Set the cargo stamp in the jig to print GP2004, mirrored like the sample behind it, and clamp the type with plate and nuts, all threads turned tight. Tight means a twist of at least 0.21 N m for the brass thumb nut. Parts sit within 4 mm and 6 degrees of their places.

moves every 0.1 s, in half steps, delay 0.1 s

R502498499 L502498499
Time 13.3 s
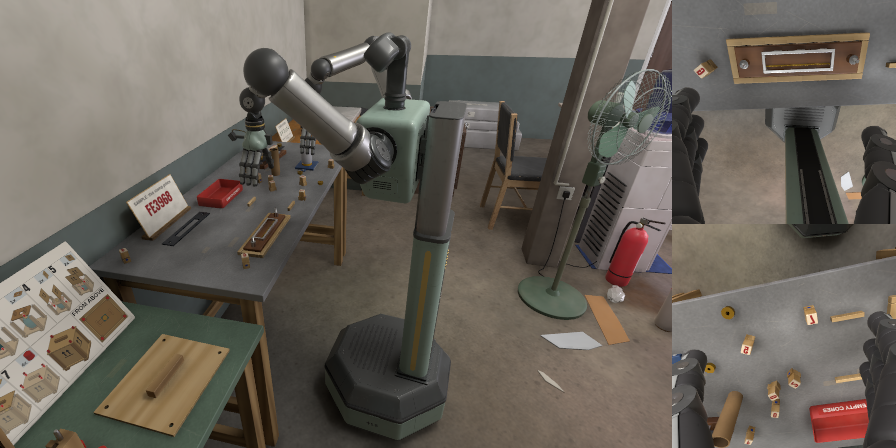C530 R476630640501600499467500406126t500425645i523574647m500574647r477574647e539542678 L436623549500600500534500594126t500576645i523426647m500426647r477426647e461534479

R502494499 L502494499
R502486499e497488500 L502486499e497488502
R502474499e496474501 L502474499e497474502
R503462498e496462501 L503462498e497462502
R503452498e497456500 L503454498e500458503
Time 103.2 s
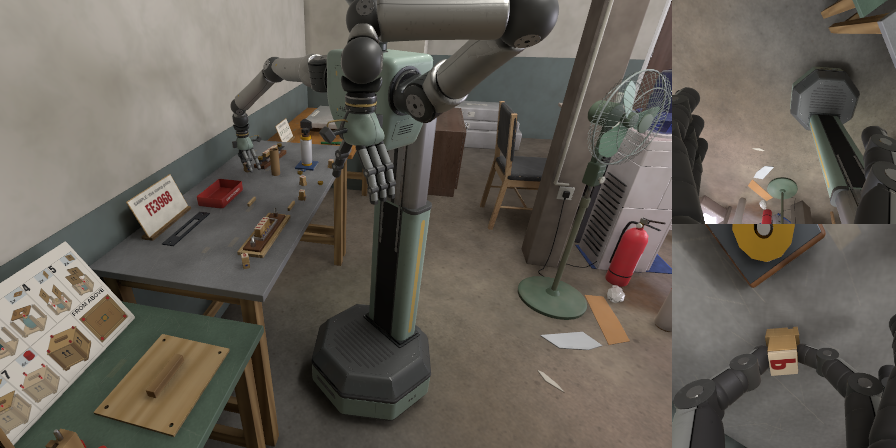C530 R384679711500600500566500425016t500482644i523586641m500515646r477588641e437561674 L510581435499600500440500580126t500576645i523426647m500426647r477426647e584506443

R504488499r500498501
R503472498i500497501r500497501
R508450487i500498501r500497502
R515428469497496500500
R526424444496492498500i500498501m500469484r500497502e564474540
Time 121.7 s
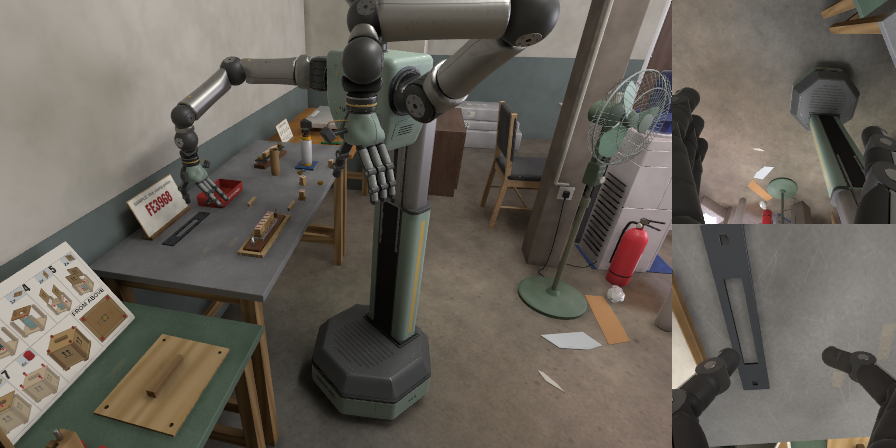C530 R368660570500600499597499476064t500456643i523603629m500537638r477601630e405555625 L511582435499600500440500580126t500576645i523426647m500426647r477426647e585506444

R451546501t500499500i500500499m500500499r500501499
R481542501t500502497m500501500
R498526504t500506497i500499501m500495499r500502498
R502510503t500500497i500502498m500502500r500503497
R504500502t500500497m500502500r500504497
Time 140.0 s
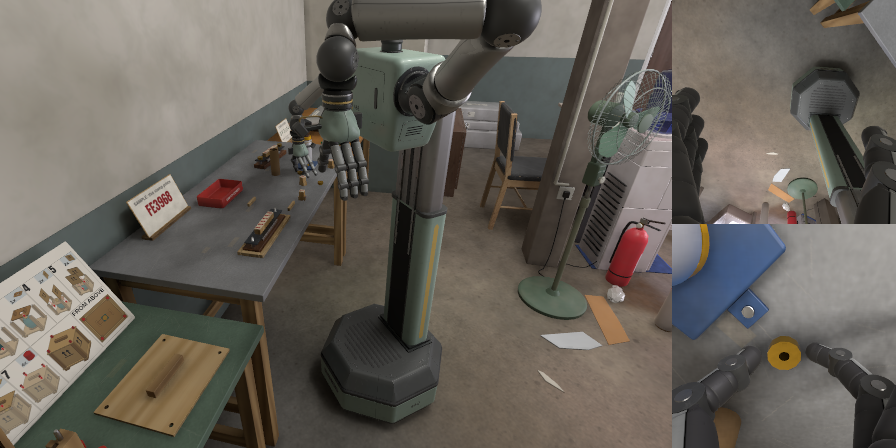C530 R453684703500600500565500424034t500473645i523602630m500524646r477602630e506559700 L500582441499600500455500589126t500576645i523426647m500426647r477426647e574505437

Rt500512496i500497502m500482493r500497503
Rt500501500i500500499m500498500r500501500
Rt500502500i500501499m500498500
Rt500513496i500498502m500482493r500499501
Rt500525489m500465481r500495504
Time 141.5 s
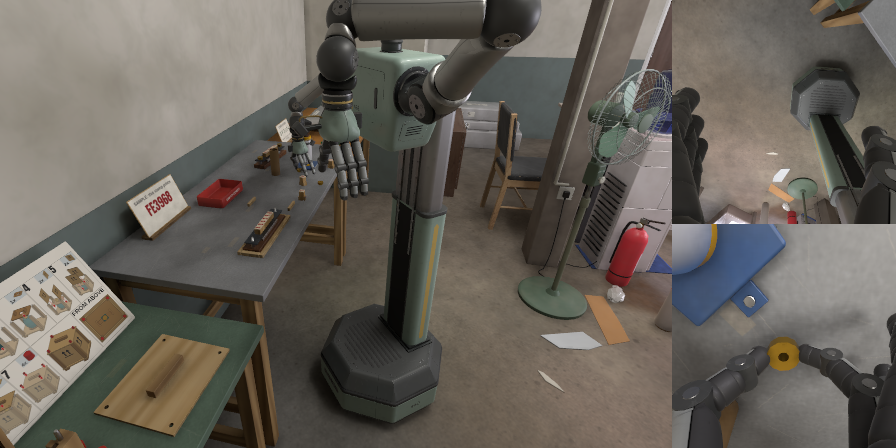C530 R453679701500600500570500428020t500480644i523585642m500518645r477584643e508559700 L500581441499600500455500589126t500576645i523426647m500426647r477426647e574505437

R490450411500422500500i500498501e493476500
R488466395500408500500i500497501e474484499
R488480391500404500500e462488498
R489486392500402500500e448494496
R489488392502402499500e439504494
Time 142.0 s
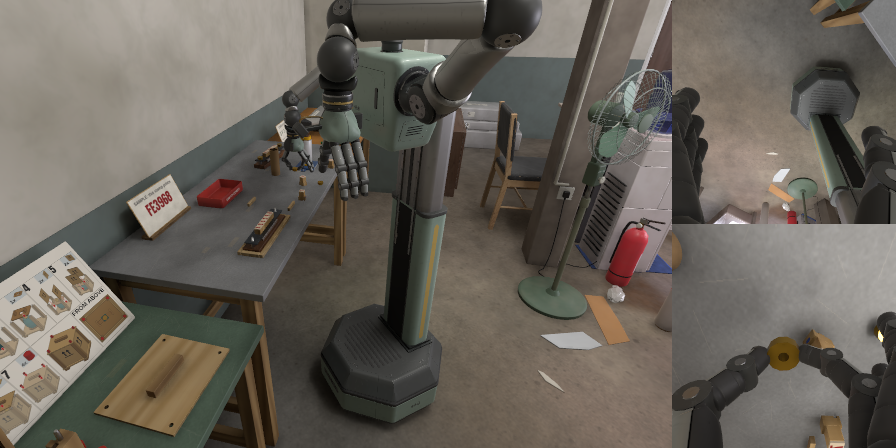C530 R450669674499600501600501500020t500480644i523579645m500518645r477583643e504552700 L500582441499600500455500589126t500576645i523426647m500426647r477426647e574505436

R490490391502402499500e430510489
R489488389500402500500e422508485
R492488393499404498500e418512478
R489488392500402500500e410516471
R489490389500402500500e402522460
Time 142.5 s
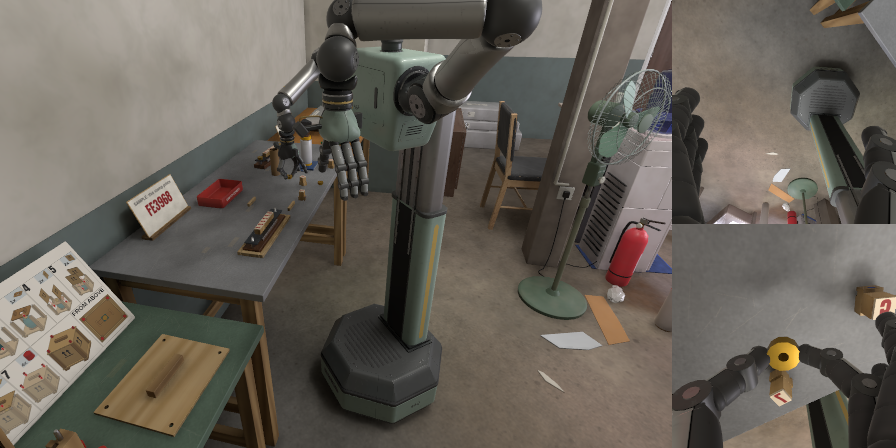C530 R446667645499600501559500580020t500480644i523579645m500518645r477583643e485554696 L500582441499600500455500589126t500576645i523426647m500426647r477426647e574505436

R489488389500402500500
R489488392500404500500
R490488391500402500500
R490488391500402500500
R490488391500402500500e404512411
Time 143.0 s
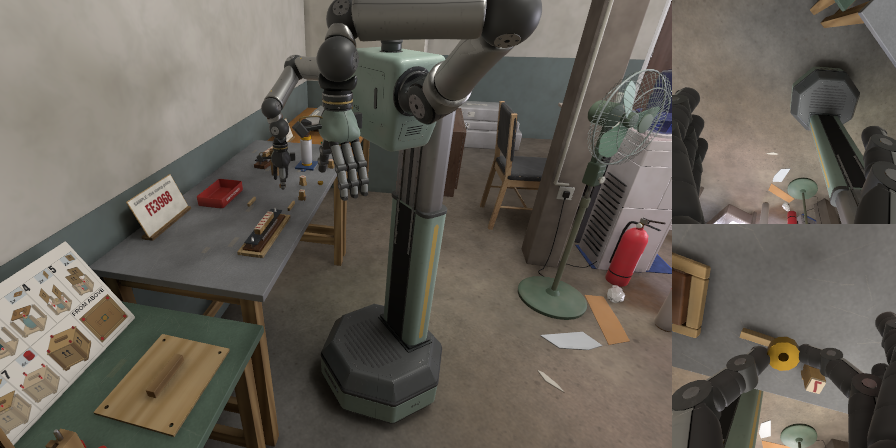C530 R443664615499600500470500595020t500480644i523579645m500518645r477583643e457560682 L500582441499600500455500589126t500576645i523426647m500426647r477426647e574505436

R489490392500402500500e410506402
R489494399501410502500
R493498409500420500500
R496506436500444500500
R498514467498468501500
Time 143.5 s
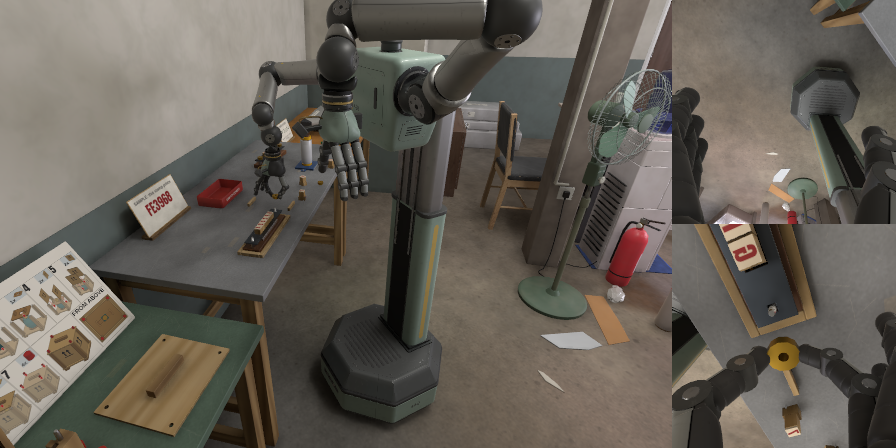C530 R440663588499600499409500542020t500480644i523579645m500518645r477583643e435563657 L500582440499600500455500589126t500576645i523426647m500426647r477426647e574505436

R502510489498486501500
hold
hold
R501500502
R500502500500500500500
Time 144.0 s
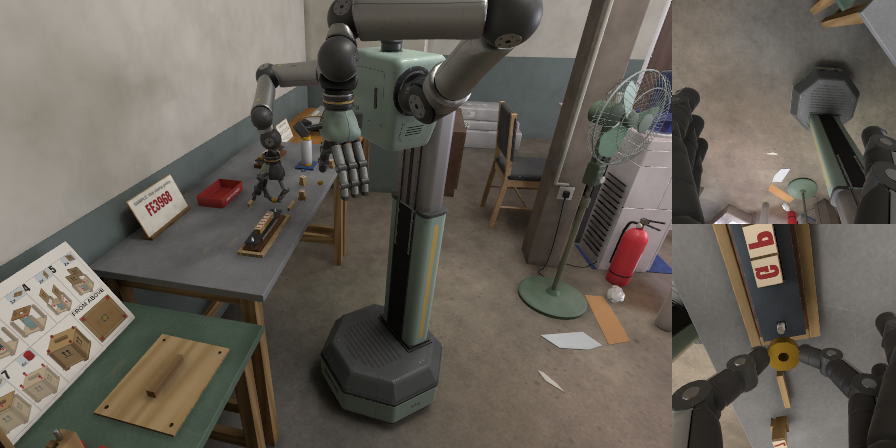C530 R440665585499600499406499533020t500480644i523579645m500518645r477583643e433564653 L500581441499600500455500589126t500576645i523426647m500426647r477426647e574505436

R501510494501500502500
R501520492502500503500
R501522492
R501516494
R502510499
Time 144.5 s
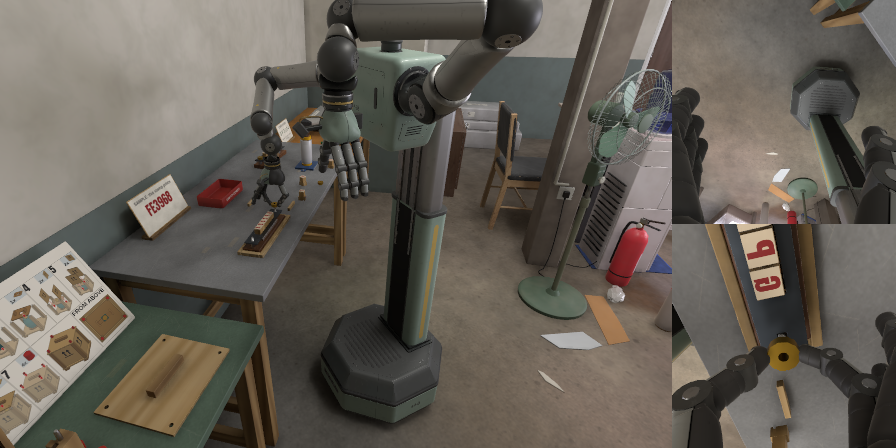C530 R439669583497600500406498533020t500480644i523579645m500518645r477583643e431566649 L500582440499600500455500589126t500576645i523426647m500426647r477426647e574505436

R501506502
R501506502
R501506502
R501508502
R503508500
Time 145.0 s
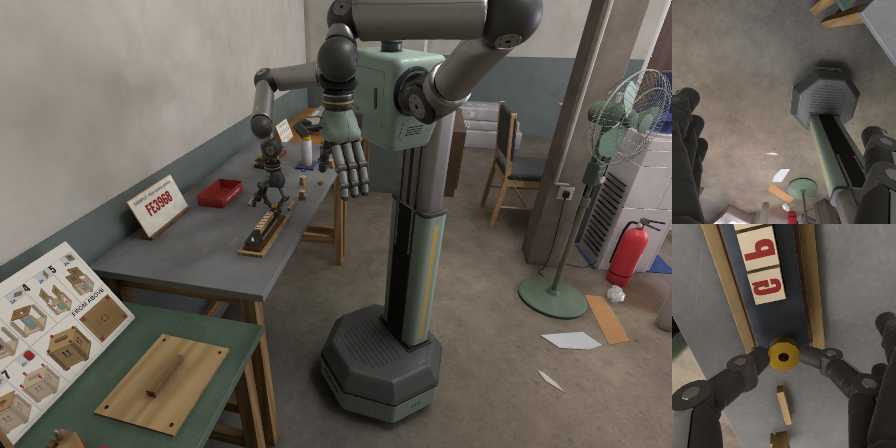C530 R439671583497600500406498533020t500480643i523579645m500518645r477583643e431568649 L500582441499600500455500589126t500576645i523426647m500426647r477426647e574505436

R503506500
hold
hold
R501502502500512497500t500525488i500499500m500461478r500499500
R501502502501532494500t500524489m500463479
R502502503499566496500t500523490m500464481r500498500e500502500
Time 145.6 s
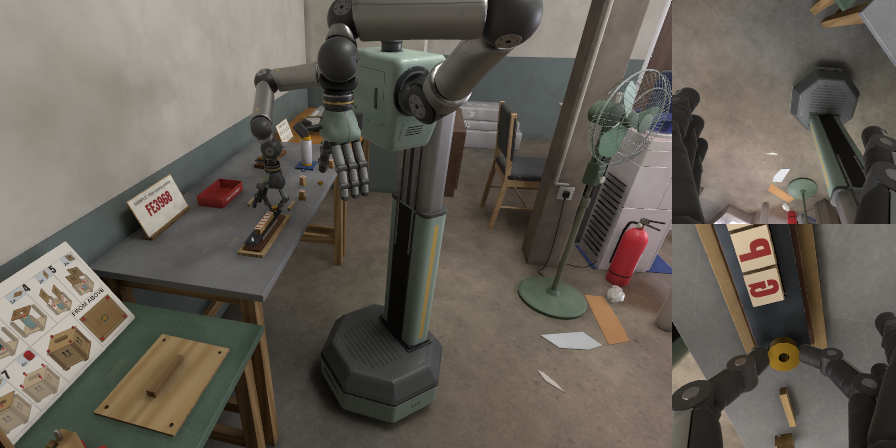C530 R439672583499600500408499539020t500480643i523578645m500518645r477582644e431568648 L500582441499600500455500589126t500576645i523426647m500426647r477426647e574505436

R502502503499596498500m500465481r500497501
R502502503500610500500m500465482r500496501
R504502502498614501500
R504502502498614501500t500522491m500466483e503508500
R504502502500616500500
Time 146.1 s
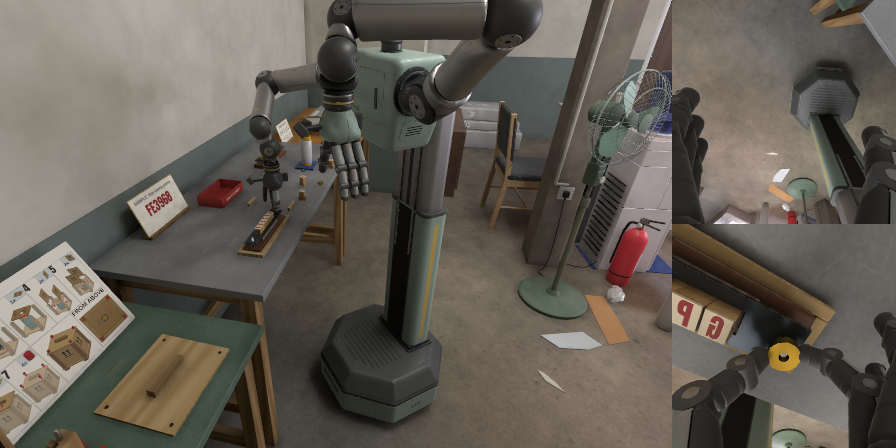C530 R440672583499600500475500597020t500480643i523577645m500518645r477577645e432570649 L500582440499600500455500589126t500576645i523426647m500426647r477426647e574505436

R504502502499614498500m500467483
R504502502498614501500t500521491
R504502502498614501500e502506499
R504504502500616500500
R504502502499616498500
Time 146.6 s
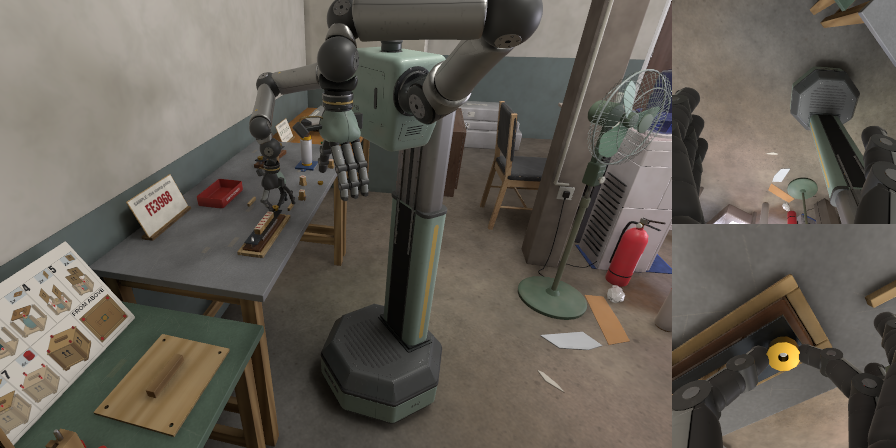C530 R440672583500600500572500569021t500480644i523577645m500518645r477577645e433572650 L500582441499600500455500589126t500576645i523426647m500426647r477426647e574505436

R504502502498614501500
R504504502498614501500
R506502501500614500500
R503502500500614500500e499506496
R503504500500612500500
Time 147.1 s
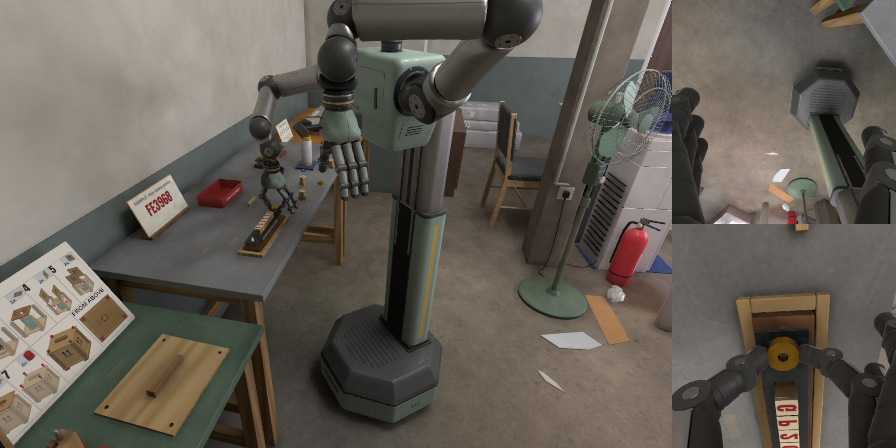C530 R440672583500600500595500470021t500479644i523577645m500518645r477577645e434575651 L500582441499600500455500589126t500576645i523426647m500426647r477426647e574505436

R503502500498614501500
R503502500498606501500m500468484e496494498
R503504500500566500500
R503502500500524500500
hold
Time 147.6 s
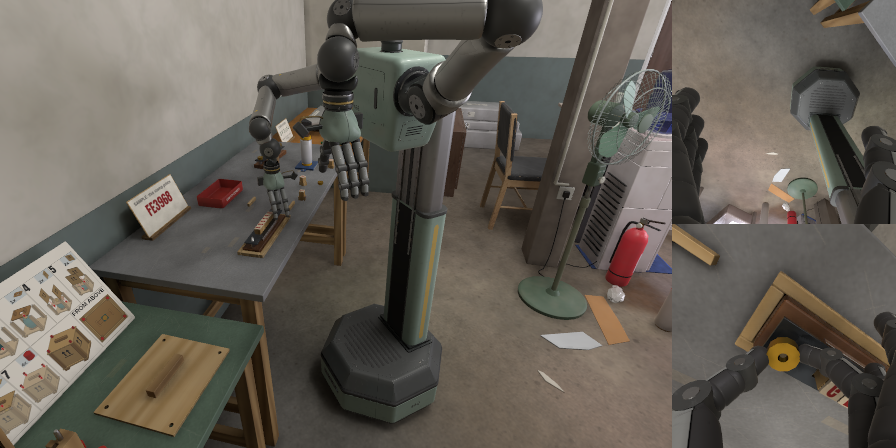C530 R440673583500600501543501410021t500479644i523577645m500518645r477577645e433574650 L500582441499600500455500589126t500576645i523426647m500426647r477426647e574505436

hold
R503504500499504498500t500516494m500475489
R501504502t500506498m500491497
R501504502500504500500t500499500m500500501
R501504502500504500500m500501500
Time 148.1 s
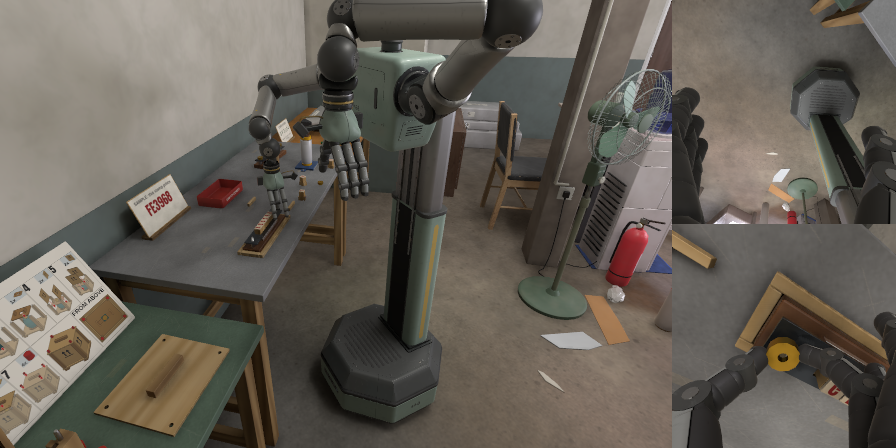C530 R440673583500600500541500409022t500479644i523577645m500518645r477577645e434574651 L500582441499600500455500589126t500576645i523426647m500426647r477426647e574505436

Rt500499500
R501500502500498500500m500500499
R501498502500492500500t500498500i500505498m500502500r500505498
R501498502500480500500m500502500
R503496500500446500500i500504498m500502500e495490496
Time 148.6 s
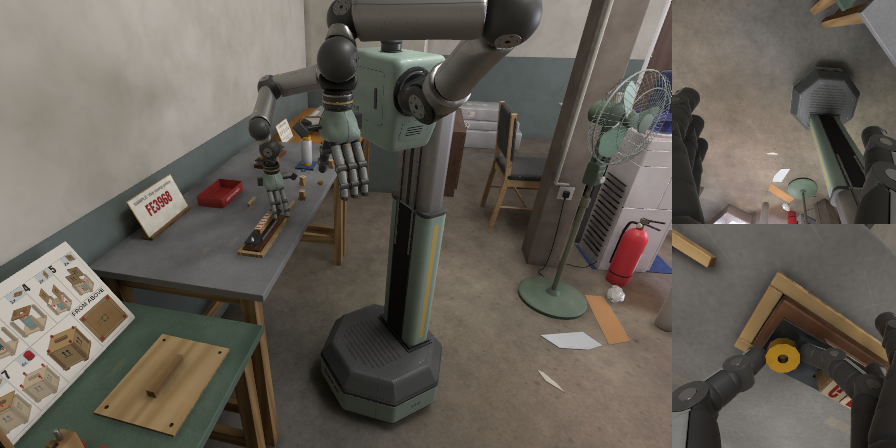C530 R440673583500600500544500410027t500476644i523580644m500521645r477579644e434575651 L500582441499600500455500589126t500576645i523426647m500426647r477426647e574505436

R504494502500410500500i500504498r500504498
R502496503500394500500i500511494m500502501r500511494
R501498502500392500500t500500501i500514491r500512493
R501498502500390500500t500499501i500514490r500512492e495490494
R504498502500392500500i500511492r500511492
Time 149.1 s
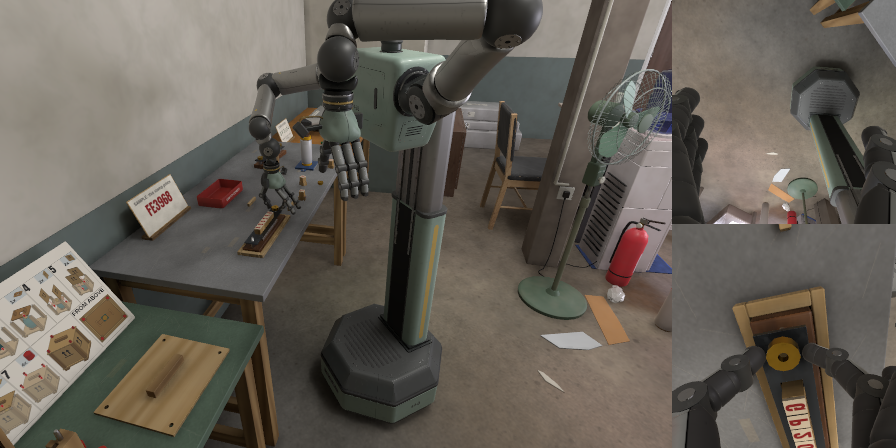C530 R440672583501600500597499476030t500475644i523592637m500523646r477591638e433573650 L500582441499600500455500589126t500576645i523426647m500426647r477426647e574505436

R504498502500392500500m500501500
R502500503500392500500i500505497r500506496
R501500502500392500500r500504497e494488492
R501500502500390500500i500501499
R501498502500390500500
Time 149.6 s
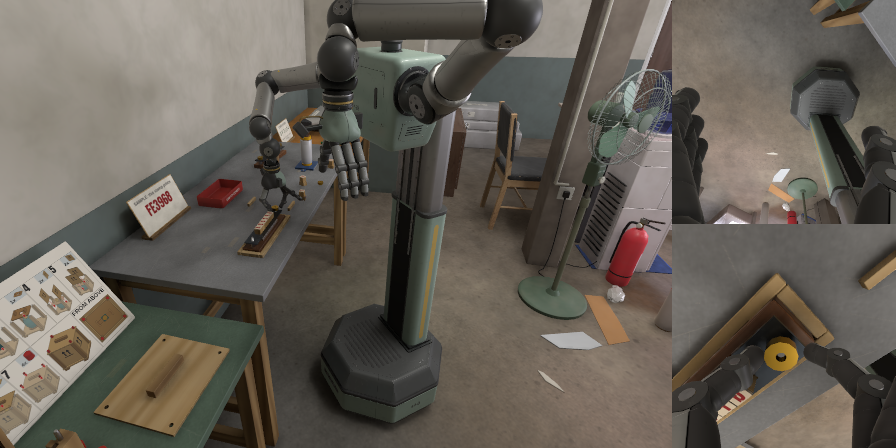C530 R440672583501600500571500570032t500474645i523602630m500524646r477602630e432570650 L500582441499600500455500589126t500576645i523426647m500426647r477426647e574505436

R501498502500392500500
R500498500500392500500i500502498
R501500502500392500500e494488492
R501500502500390500500
R500498500500392500500
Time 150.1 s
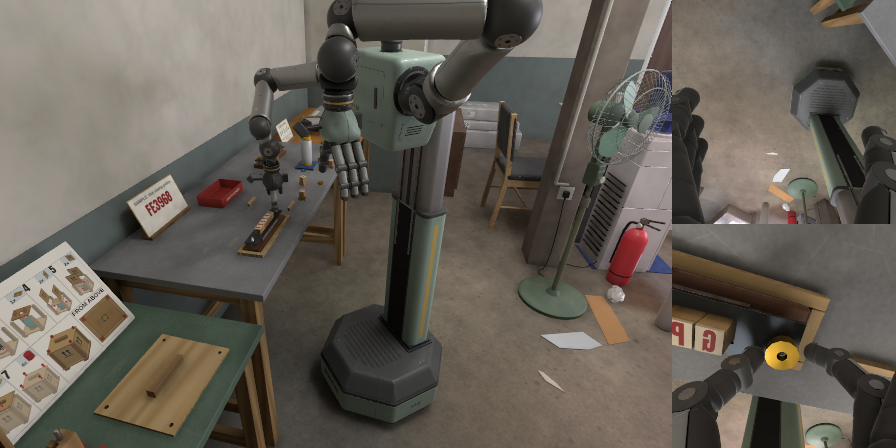C530 R440673584501600500477500597032t500474645i523601631m500524646r477603629e431568648 L500582441499600500455500589126t500576645i523426647m500426647r477426647e574505436

R501502502500392500500
R501504502500398500500
R503502500500436500500
R503500500500478500500
R501498502
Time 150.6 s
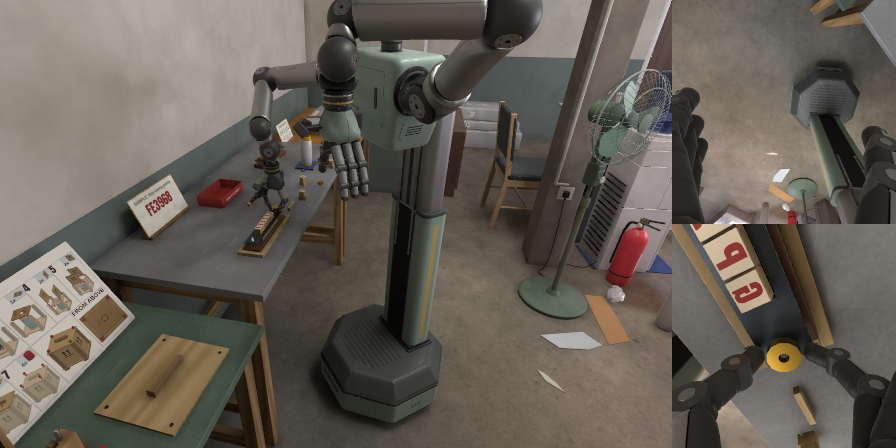C530 R440673583500600500414500551032t500474645i523601631m500524646r477603629e431566647 L500582441499600500455500589126t500576645i523426647m500426647r477426647e574505436

hold
hold
hold
R501500502
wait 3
R501496502498502501500t500504500i500502498m500497500
R501494502498506501500t500505500m500495500
R501496502498506501500t500505500
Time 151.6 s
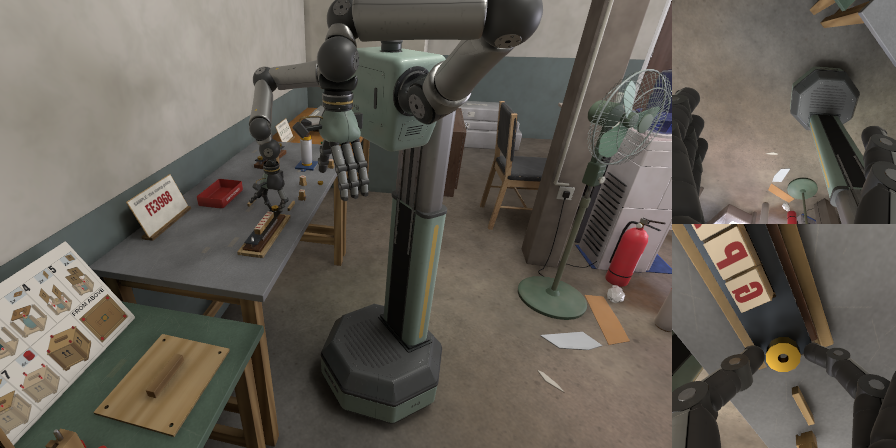C530 R440673584500600500415500552032t500475645i523601631m500524646r477603629e431566648 L500582440499600500455500589126t500576645i523426647m500426647r477426647e574505436

R501498502500506500500t500502500m500495500
R501498502500510500500t500506498i500501499m500492497r500499501
R500498500500520500500t500514495i500499501m500481492r500496503
R501500502500554500500t500520491i500495504m500473487r500493506e498500494
R503498500498590501500t500518492i500493505m500476489r500493505
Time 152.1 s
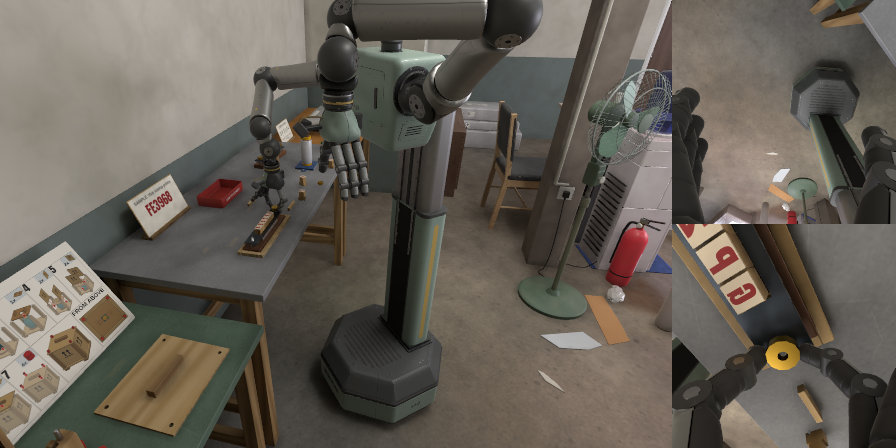C530 R440673584500600500421500561023t500478645i523599632m500518646r477601630e431567648 L500582440499600500455500589126t500576645i523426647m500426647r477426647e574505436

R503498500498608501500t500519492i500493505m500475489r500494505
R501498502500612500500i500493505m500474489r500494505
R501498502500612500500t500519492i500493504m500473488r500493504e500506500
R501498502498612501500i500493504r500494504
R501498502498612501500i500494503m500474488r500495503
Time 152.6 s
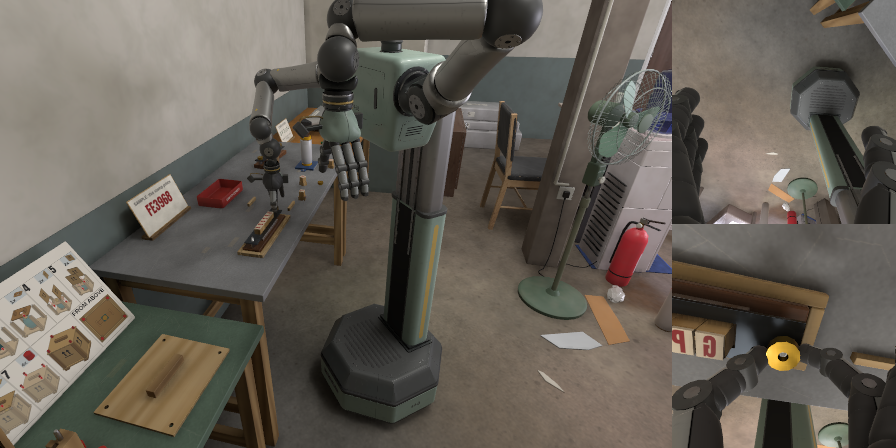C530 R440673583500600500505500600021t500479644i523590639m500518646r477592638e432568649 L500582440499600500455500589126t500576645i523426647m500426647r477426647e574505436

R502498503499614498500t500519493i500494503r500493504
R501498504499612498500i500494503m500475489r500494503e502504503
R501498502500612500500i500494503
R501498502498612501500r500496502
R501498502498612501500t500518493i500497501r500496502
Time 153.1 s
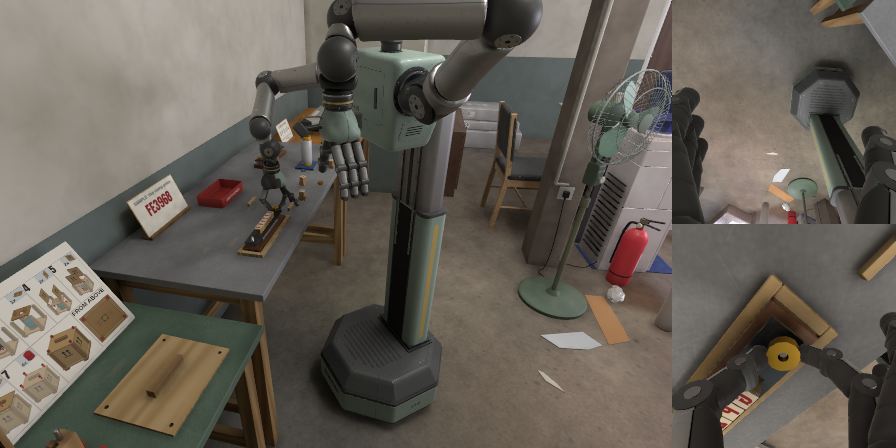C530 R440673583500600500589500545021t500479644i523580644m500518646r477583643e432571650 L500582440499600500455500589126t500576645i523426647m500426647r477426647e574505436

R501498502500612500500t500517493m500476489r500496502e499504496
R501498502500612500500m500477490
R500498500498614501500t500516494r500498501
R502498499498606501500
R503498500500564500500
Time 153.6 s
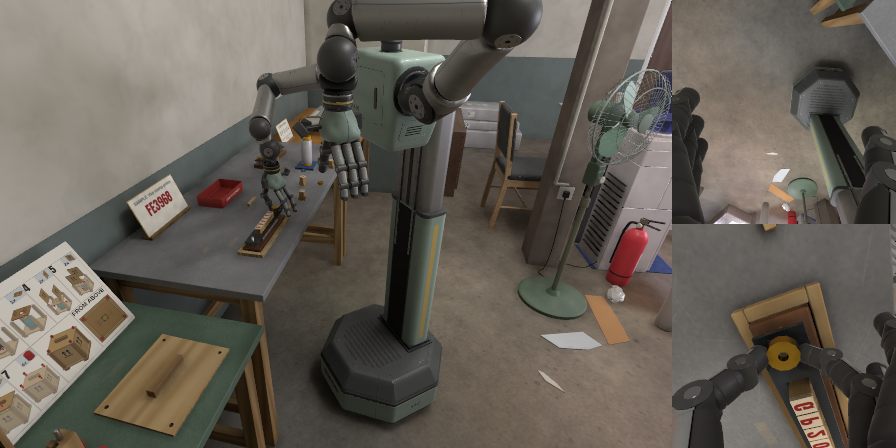C530 R439673583500600500583500444021t500479645i523577645m500518646r477579645e433573650 L500582440499600500455500589126t500576645i523426647m500426647r477426647e574505436

R503498500500522500500
Rm500478491
hold
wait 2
R503498500500502500500t500508497m500489496
R503496500500504500500t500499500m500499500
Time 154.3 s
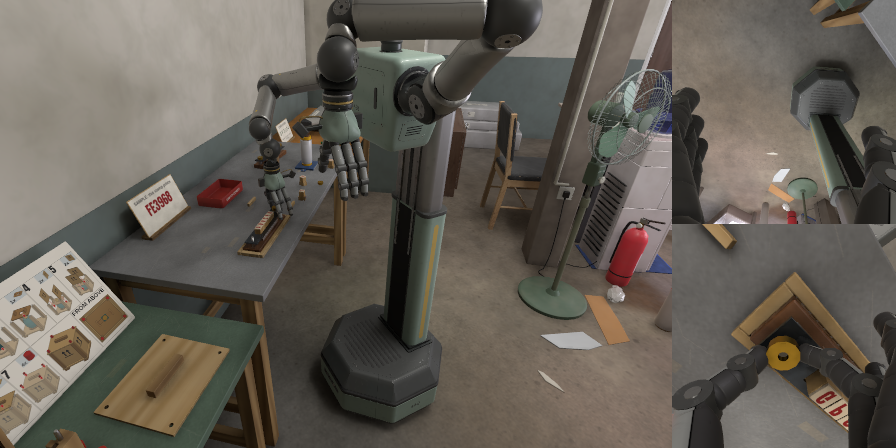C530 R440673583500600500563500422021t500479645i523577645m500518646r477578645e434574651 L500582441499600500455500589126t500576645i523426647m500426647r477426647e574505436

R503496500500506500500m500501500
R501498502
Rt500500499m500501500
R501498502500496500500t500499500
R501498502500492500500t500497500m500502500
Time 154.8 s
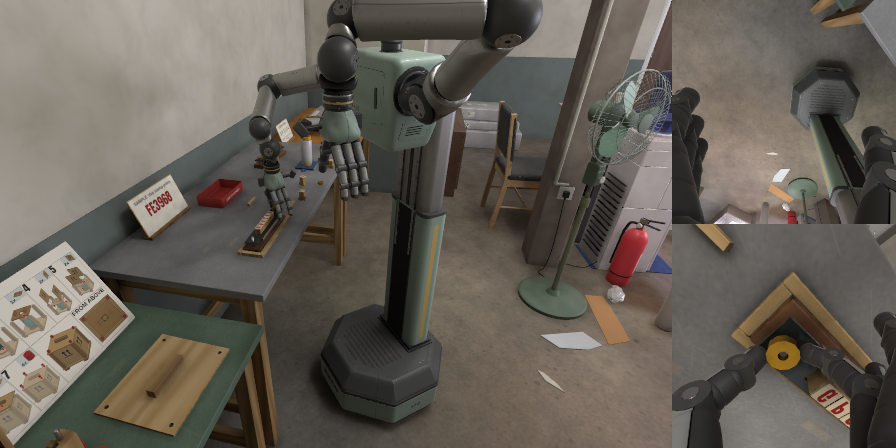C530 R440673583500600500561500420026t500477645i523577645m500520646r477578645e434574651 L500582441499600500455500589126t500576645i523426647m500426647r477426647e574505436

R501496502500480500500
R503496500500444500500t500498500e495490496
R504496502500406500500i500510495m500502500r500510495
R501496502500390500500i500517491r500514492
R502498503500388500500i500515492r500514492
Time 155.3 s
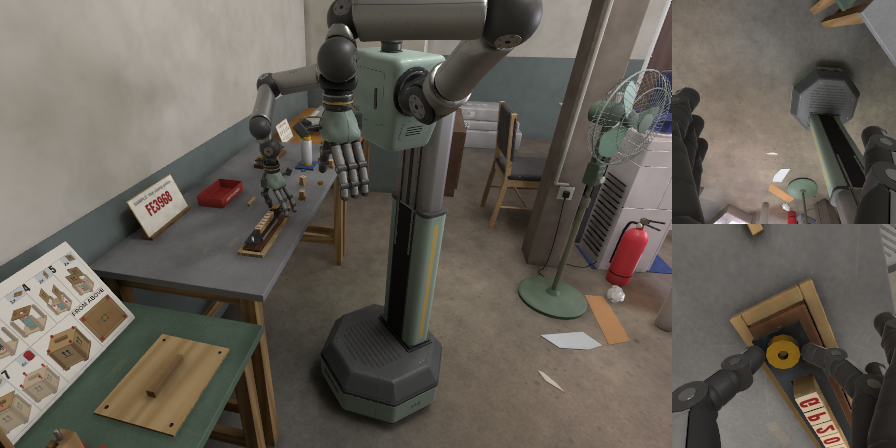C530 R440672583500600500588500453030t500475645i523579644m500522646r477579645e433572650 L500582441499600500455500589126t500576645i523426647m500426647r477426647e574505436

R501498502500386500500i500513491m500501500r500513491e495490494
R501498502501384502500i500510492r500512491
R501498502501386502500i500509493r500510492
R501498502500386500500
R501498502502386499500e494488492
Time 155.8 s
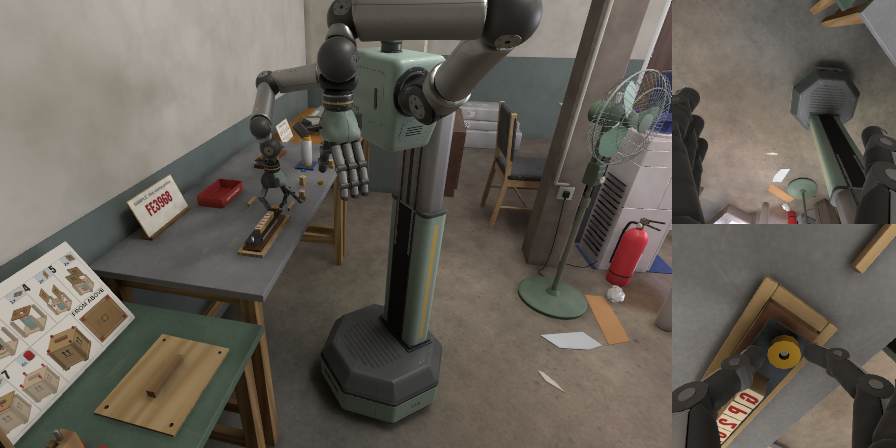C530 R440672584500600500584500555032t500474645i523600632m500524646r477599632e432570650 L500582441499600500455500589126t500576645i523426647m500426647r477426647e574506437

R501500502500386500500
R501500502500386500500
R501498502500388500500
R500498500500386500500e494488492
R501500502501384502500
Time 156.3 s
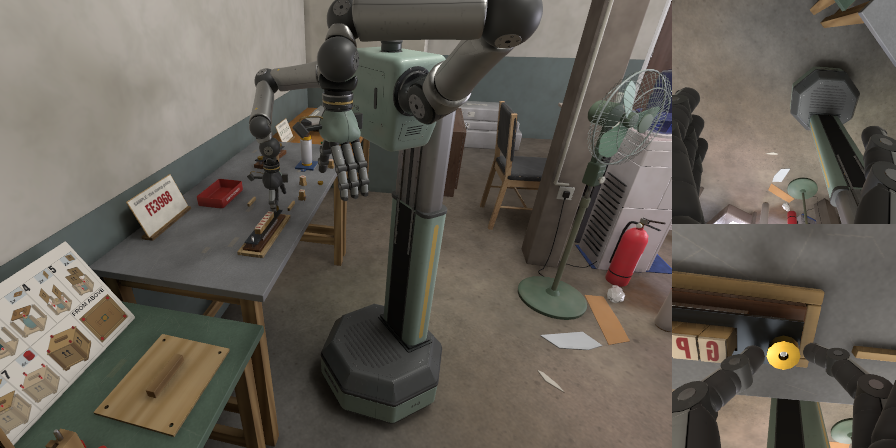C530 R440672584500600500492500600032t500474645i523602629m500524646r477602630e432568649 L500582441499600500455500589126t500576645i523426647m500426647r477426647e574505436

R503502500501386502500
R503504500500394500500
R500502500500432500500
hold
hold
